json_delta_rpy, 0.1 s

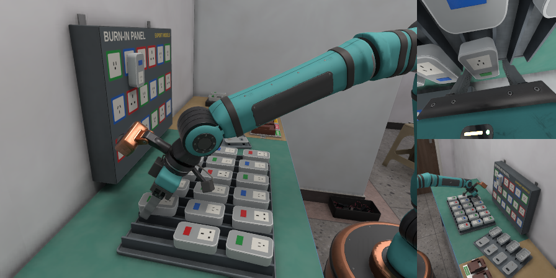R 917 -100 49, 47 -17 -86, 34 94 0, 69. Camera 926 427 437, -25 -89 -39, -97 25 4

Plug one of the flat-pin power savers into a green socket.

{"arm": {"position": {"x": 0.4, "y": -0.2, "z": -0.1}, "rotation": {"roll": 0.2, "pitch": 0.1, "yaw": 0.0}, "grip": 0.43}}
